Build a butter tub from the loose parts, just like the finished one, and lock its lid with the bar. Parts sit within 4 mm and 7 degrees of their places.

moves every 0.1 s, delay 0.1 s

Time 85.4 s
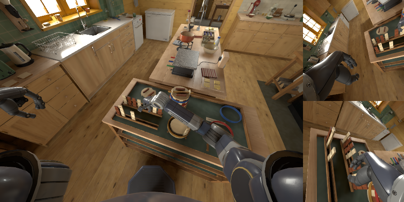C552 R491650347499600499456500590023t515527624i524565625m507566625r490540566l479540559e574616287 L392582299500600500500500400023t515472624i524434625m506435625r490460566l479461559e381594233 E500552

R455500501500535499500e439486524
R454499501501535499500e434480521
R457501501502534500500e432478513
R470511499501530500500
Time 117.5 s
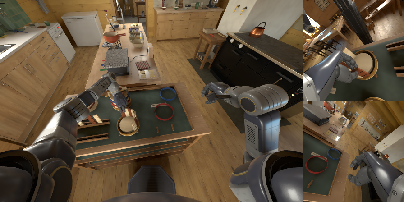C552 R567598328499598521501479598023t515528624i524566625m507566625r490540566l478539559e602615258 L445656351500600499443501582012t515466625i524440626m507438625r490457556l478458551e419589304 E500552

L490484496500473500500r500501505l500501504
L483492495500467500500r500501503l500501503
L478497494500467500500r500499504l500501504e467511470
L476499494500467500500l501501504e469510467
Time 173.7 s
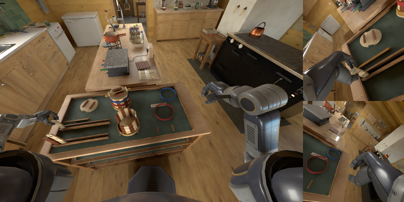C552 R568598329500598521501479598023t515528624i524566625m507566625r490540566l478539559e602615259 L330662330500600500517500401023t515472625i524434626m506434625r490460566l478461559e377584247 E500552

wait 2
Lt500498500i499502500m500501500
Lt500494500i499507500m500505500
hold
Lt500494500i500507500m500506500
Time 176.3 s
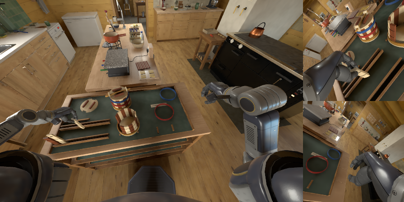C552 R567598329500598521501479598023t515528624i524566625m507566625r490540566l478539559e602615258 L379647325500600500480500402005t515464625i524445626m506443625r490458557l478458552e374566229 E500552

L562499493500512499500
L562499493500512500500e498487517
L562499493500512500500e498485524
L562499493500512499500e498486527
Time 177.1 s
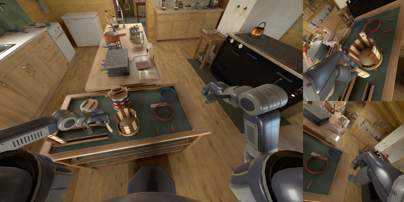C552 R567598329500598521501479598023t515528624i524566625m507566625r490540566l478539559e602614259 L432647319500600499446499416005t515464625i524445626m506443625r489458556l478458551e373558244 E500552

L523514497500506499500
L508516498500503500500
hold
hold
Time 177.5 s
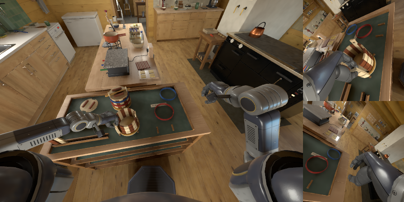C552 R567598329500598521501479598023t515528624i524566625m507566625r490540566l478539559e602614259 L441652318500600499439499421005t515464625i524445626m506443625r489458556l478458551e373567250 E500552

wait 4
L500500499
hold
hold
L501499500502498499500
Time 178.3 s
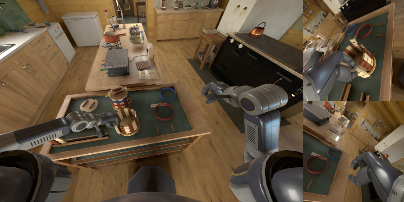C552 R567598329500598521501479598023t515528624i524566625m507566625r490540566l478539559e602614259 L441652318500600499439500421005t515464625i524445626m506443625r489458556l478458551e373567250 E500552

L502499501503495497500
L501499501503493497500
L501500501504494497500
L502501502504496497500
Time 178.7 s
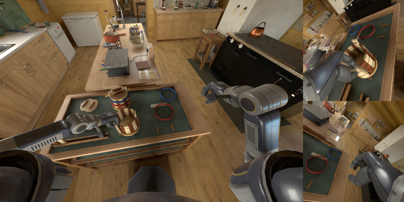C552 R567598329500598521501479598023t515528624i524566625m507566625r490540566l478539559e602614259 L442652319503600503445504417005t514464625i524445626m506443625r489458556l478458551e374573245 E500552

L503502503504499497500
L502503502
L501504500501500499500
L500503498
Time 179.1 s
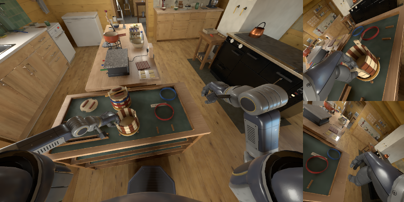C552 R567598329500598521501479598023t515528624i524566625m507566625r490540566l478539559e602614259 L443653320507599508447510416005t515464625i524445626m506443625r489458556l478458551e375578241 E500552

L499503497
L499502496
L499502496499499501500
L502505500497498503500
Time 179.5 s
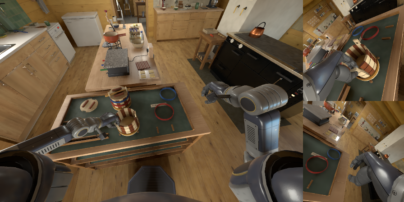C552 R567598329500598521501479598023t515528624i524566625m507566625r490540566l478539559e602614259 L442654320507599508448511415005t515464625i524445626m506443625r489458556l478458551e375579240 E500552

L506508504496497504500
L507509505496497504500t503487496i498509497m500505498
L505509504496497503500
L503506502497498502500
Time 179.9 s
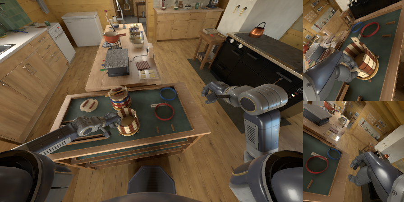C552 R567598329500598521501479598023t515528624i524566625m507566625r490540566l478539559e602614259 L444658321502600503450504413005t515464625i524445626m506443625r489458556l478458551e377585243 E500552

L502503500
hold
hold
hold
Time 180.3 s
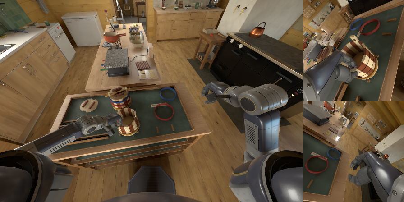C552 R567598329500598521501479598023t515528624i524566625m507566625r490540566l478539559e602614259 L445660321501600500452501412005t515464625i525446626m506443625r489458556l478458551e378588245 E500552

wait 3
L500500499
L500501499
hold
hold
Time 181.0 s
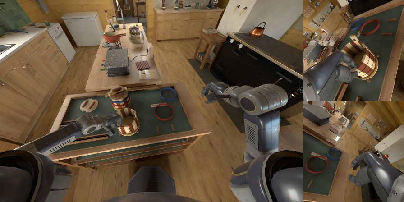C552 R567598329500598521501479598023t515528624i524566625m507566625r490540566l478539559e602614259 L445660322501600500452501412005t515464625i525446626m506443625r489458556l478458551e378588245 E500552

Le502505497
Le508519488
Le514530480
Le518535478
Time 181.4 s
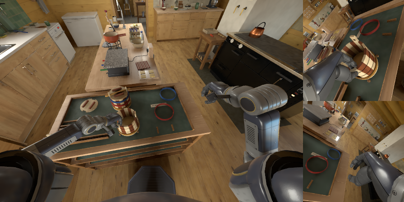C552 R567598329500598521501479598023t515528624i524566625m507566625r490540566l478539559e602615258 L445660322501600501452501412005t515464625i525446626m506443625r489458556l478458551e379592243 E500552

Le522535479
Le525535481
Le529534483
Le532533484
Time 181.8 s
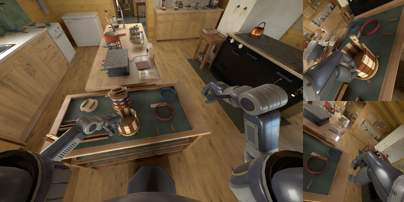C552 R567598329500598521501479598023t515528624i524566625m507566625r490540566l478539559e602614259 L445660322501600501452501412005t515464625i525446626m506443625r489458556l478458551e388606234 E500552

Le535531487
Le537530489
Le539528492
Le534521495
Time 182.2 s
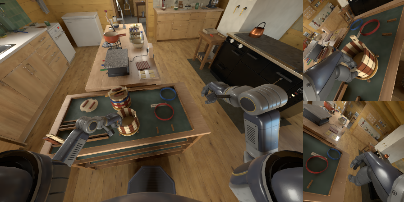C552 R567598329500598521501479598023t515528624i524566625m507566625r490540566l478539559e602614259 L445660322501600501452501412005t515464625i525446626m506443625r489458556l478458551e403619228 E500552

hold
hold
L499501498
hold
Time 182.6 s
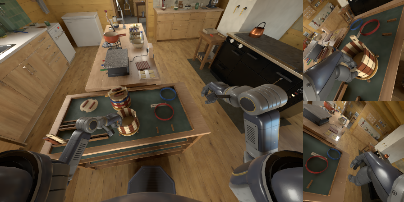C552 R567598329500598521501479598023t515528624i524566625m507566625r490540566l478539559e602615259 L444660322501600501452501412005t515464625i525446626m506443625r489458556l478458551e411625226 E500552

hold
Lt502493498i498505498m500502499
Lt499500500i500501500m500501500e494497502
Lt500502500i500498500m500498500e489495502
L500499499t500503500i500497500m500497500e487493503
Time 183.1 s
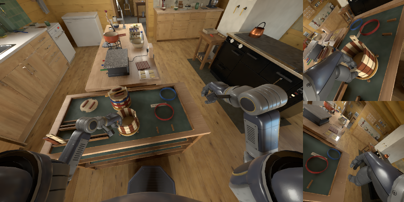C552 R567598329500598521501479598023t515528624i524566625m507566625r490540566l478539559e602615259 L444660322501600500452501412006t515465625i524445626m506443625r489458556l478458551e410624226 E500552

L499488499t501503500i500495500m500496500e480487507
L499475499t501507500i500489500m500492500r500501502l500501501e479486510
L496466498500499500500m500494500r500501504l500500503
L489464497500497500500t500504499i499494499l500501504
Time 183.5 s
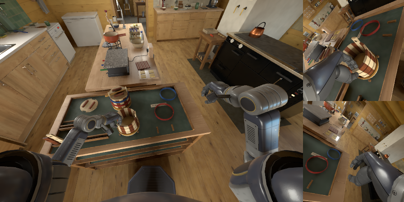C552 R567598329500598521501479598023t515528624i524566625m507566625r490540566l478539559e602614259 L444655321500600500452500412015t515469625i524440626m506438625r490458557l478458552e403620229 E500552

L470477493500493500500r500501506
L452492490500491500500l501503504
L451499490500492500500r500501505l501502503e490483475
L461500491500494500500r500500502l501501503e469460480
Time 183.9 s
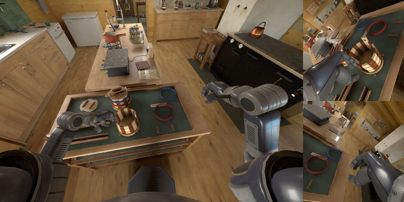C552 R567598329499598521501479598023t515528624i524566625m507566625r490540566l478539559e602614258 L432645319500600500460500408024t515473624i524434625m506434625r490460563l478460556e399616224 E500552

L466501492500495500500i500501500r500500502e455438485
L463500492500494500500e457426489
L457500491500493500500e466421492
L452500490500492500500e477425495
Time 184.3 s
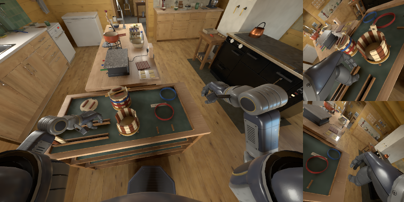C552 R567598329500598521501479598023t515528624i524566625m507566625r490540566l478539559e602614259 L418645316500600500467500406024t515473624i523434625m506434625r490460566l478461559e384592217 E500552

L446499488500490500500l500500501e487432496
L442499487500490500500e493443500
L440499487500490500500e498456502
L440499488500490500500e500469502
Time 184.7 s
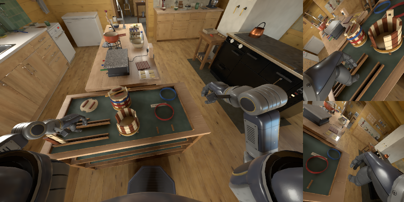C552 R567598329500598521501479598023t515528624i524566625m507566625r490540566l478539559e602614259 L393645311501600500481500402023t515473624i523435625m506434625r490460566l478461560e377563216 E500552

L440499488500489500500e501481500
L441499488500490500500l501500500e500493502
L441499487500490500500e500499500
L442499488500490501500e499507501
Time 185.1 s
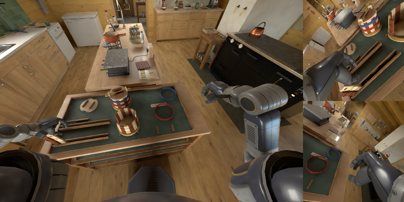C552 R567598329500598521501479598023t515528624i524566625m507566625r490540566l478539559e603614259 L366645306501600500497500400023t515473624i523435625m506434625r490460566l478461560e377554216 E500552

L442500488500490501500e498513503
L446501488500491500500e498515504
L462510491500492500500
L480520495500495500500
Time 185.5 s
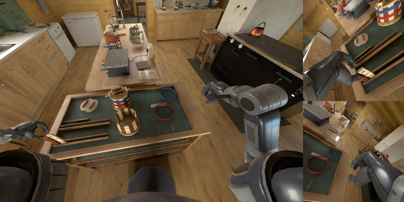C552 R568598329500598521501479598023t515528624i524566625m507566625r490540566l478539559e603614259 L341645301500600500511500401023t515473624i523435625m506434625r490460566l479461560e377559217 E500552

L493526498500498501500
L499528499500499501500
L502526499
L502522498e501514504
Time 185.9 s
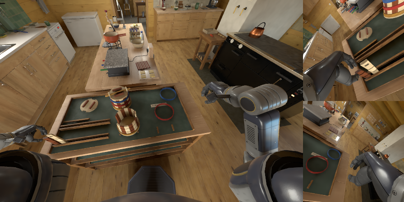C552 R568598329500598521501479598023t515528624i524566625m507566625r490540566l478539559e603615259 L335656300501600500516500401023t515473624i523435625m506434625r490460566l479461560e377569219 E500552

L501512499
L501503499
hold
L501499499
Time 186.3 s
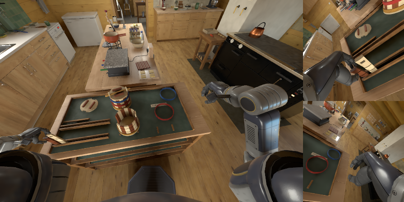C552 R568598329500598521501479598023t515528624i524566625m507566625r490540566l478539559e603614259 L335662300500600500517499401023t515473624i523435625m506434625r490460566l479461560e377573220 E500552

hold
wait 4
L501498499
hold
L501498499
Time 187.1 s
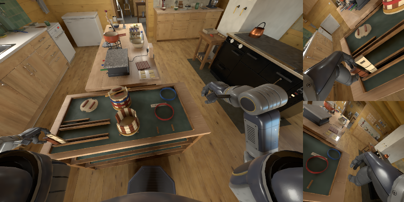C552 R568598329500598521501479598023t515528624i524566625m507566625r490540566l478539559e603614259 L335662300500600500517500401023t515473624i523435625m506434625r490460566l479461560e377573220 E500552

hold
hold
hold
Le503508496
Le505517494
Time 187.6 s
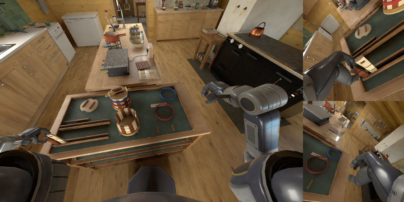C552 R568598329500598521501479598023t515528624i524566625m507566625r490540566l478539559e603614259 L335662300500600499516499401023t515473624i523435625m506434625r490460566l479461560e377573220 E500552

Le507520493
Le508521493
Le508522495
Le508520497
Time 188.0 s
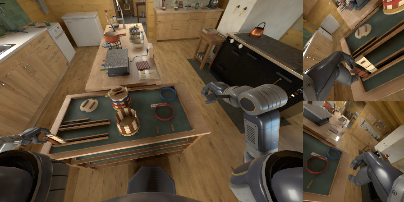C552 R568598329500598521501479598023t515528624i524566625m507566625r490540566l478539559e602614259 L335662300500600500516500401023t515473624i523435625m506434625r490460566l479461560e380581217 E500552

hold
hold
hold
hold
L501487499e494483499
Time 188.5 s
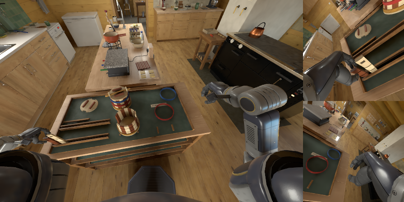C552 R568598329500598521501479598023t515528624i524566625m507566625r490540566l478539559e602615259 L335662300500600500517500401023t515473624i523435625m506434625r490460566l479461560e382586217 E500552

L501473499e490463497
L501462499e489453498
L502458499e493451498
L501456499e495453500
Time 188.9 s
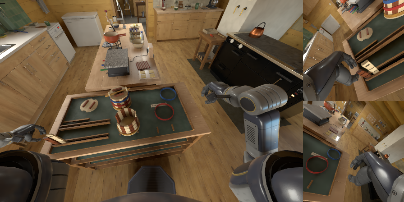C552 R568598329500598521501479598023t515528624i524566625m507566625r490540566l478539559e603614259 L335650300500600499516499401023t515473624i523435625m506434625r490460566l479461560e378573216 E500552

L501457499e499456501
L502464500e501466501
L501473500e502476501
L500485499
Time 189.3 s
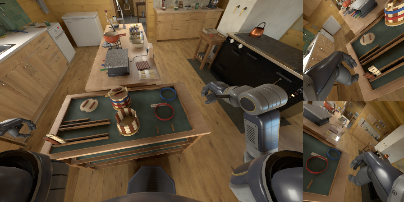C552 R567598329500598521501479598023t515528624i524566625m507566625r490540566l478539559e602615259 L335633300500600499517500401023t515473624i523435625m506434625r490460566l479461560e378554216 E500552

hold
L501499499
hold
L501499499
L502499501
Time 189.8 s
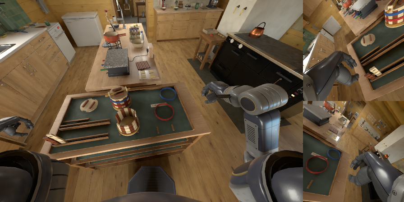C552 R568598329500598521501479598023t515528624i524566625m507566625r490540566l478539559e603614259 L335631300500600500517499401023t515473624i523435625m506434625r490460566l479461560e378551216 E500552

L504498505501502500500
L507496510501505500500e499508501
L510495515502507501500e498512502
L512493519502508501500e497515505
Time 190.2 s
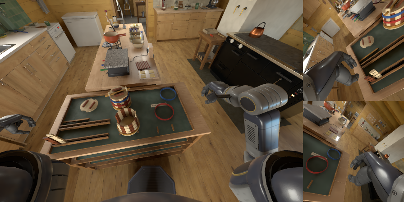C552 R567598329500598521501479598023t515528624i524566625m507566625r490540566l478539559e603614259 L337630304500600501512501401023t515473624i523435625m506434625r490460566l479461560e378553216 E500552

L514491522502509501500e497521505
L515489523503510502500e498525505
L515487524504510503500e498529508
L513486522504509504500e499532509
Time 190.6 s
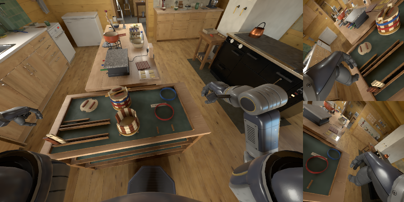C552 R568598329500598521501479598023t515528624i524566625m507566625r490540566l478539559e603614259 L343626314498600505497505400023t515473624i523435625m506434625r490460566l479461560e376561218 E500552

L509485520504508504500e501531509
L506485516504507504500e502534512
L502485512503505504500e504536514
L498487506502502504500e507537514
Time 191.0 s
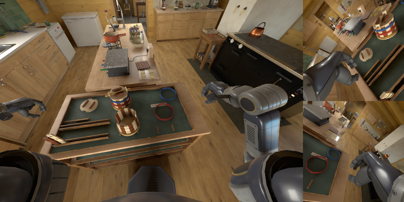C552 R567598329500598521501479598023t515528624i524566625m507566625r490540566l478539559e602614259 L346620323493599511486510402023t515473624i523435625m506434625r490460566l479461560e377575222 E500552

L494490500502499504500e509536514
L491493494501497503500e511535514
L489498488500495501500e512533514
L488503484499493499500e514532514
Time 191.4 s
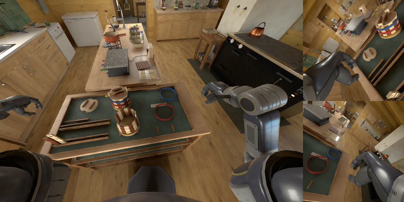C552 R568598329500598521501479598023t515528624i524566625m507566625r490540566l478539559e602615258 L342617322488598513487511401023t515473624i523435625m506434625r490460566l479461560e380591228 E500552

L487508479498491498500e515529513
L489512476497490497500e516526512
L491514474496491497500e515523511
L494516475496491496500e514520510
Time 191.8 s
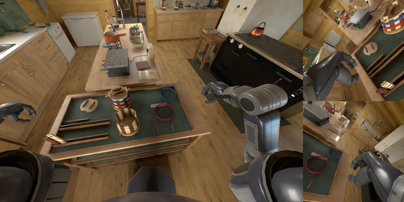C552 R567598329500598521501479598023t515528624i524566625m507566625r490540566l478539559e602615259 L337621313491599508501508400023t515473624i523435625m506434625r490460566l479461560e387604234 E500552

L496516475496491495500e513517509
L498515478496493495500e512514508
L500513481497494496500e509511506
L501510485498495497500e507508503
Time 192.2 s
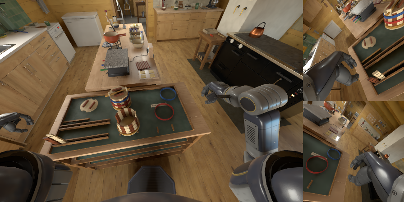C552 R567598329500598521501479598023t515528624i524566625m507566625r490540566l478539559e602614259 L335628303497600502513502401023t515473624i523435625m506434625r490460566l479461560e393612238 E500552

L501506491498497498500e504504502
L501503495e501501502
L501500498
hold
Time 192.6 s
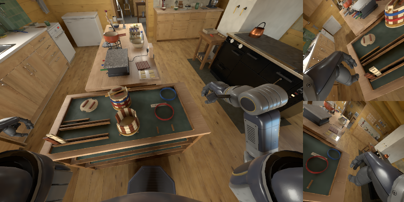C552 R567598329500598521501479598023t515528624i524566625m507566625r490540566l478539559e603614259 L336631300500600500517500401023t515473624i523435625m506434625r490460566l479461560e395614239 E500552

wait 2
L501502499
L501509499
L501530499
L501550499
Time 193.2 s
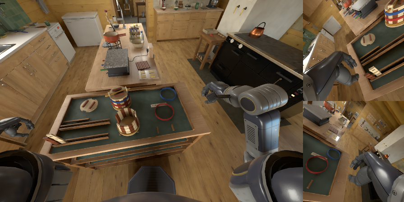C552 R567598329500598521501479598023t515528624i524566625m507566625r490540566l478539559e602614259 L336633300500600500517500401023t515473624i523435625m506434625r490460566l479461560e396615239 E500552

L501555499
L501548499
L501537499
L501526499
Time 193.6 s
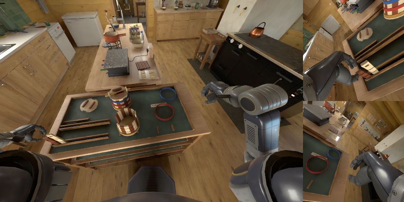C552 R567598329500598521501479598023t515528624i524566625m507566625r490540566l478539559e603614259 L336655300500600500517500401023t515473624i523435625m506434625r490460566l479461560e402620239 E500552

L500513499
hold
hold
hold
